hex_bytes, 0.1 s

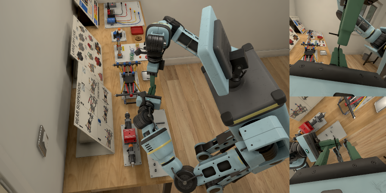R 47 862 923, 0 100 0, 23 0 97, 56. L 46 910 916, 23 0 97, 97 -1 -23, 2. Base. Camera 1147, 0 73 68, 100 0 0

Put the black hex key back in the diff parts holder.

81C8417B181E8107F47D17E67FD7F580E7D47F3FF9800800800
